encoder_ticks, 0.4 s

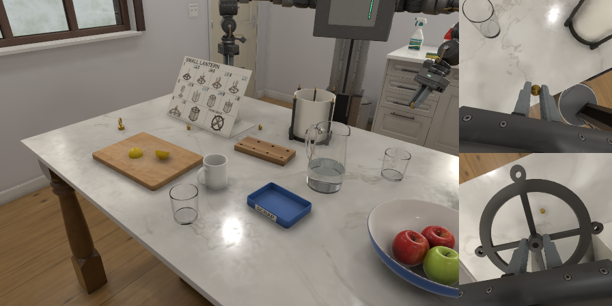R joints 100 74 -111 107 -79 -1 144, 410 -522 199, 0 0 -100, 37 93 0, 26. L joints 86 62 -102 109 -47 -4 -98, 527 323 186, 30 -37 -88, -78 -62 0, 16. Torso joints 934. Base. Camera 1889 206 622, -79 -38 -48, -44 90 0
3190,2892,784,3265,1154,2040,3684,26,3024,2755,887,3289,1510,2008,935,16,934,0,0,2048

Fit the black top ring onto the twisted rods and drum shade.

3350,2745,678,3359,1167,2123,3742,0,3028,2756,883,3291,1512,2008,936,0,934,0,0,2048
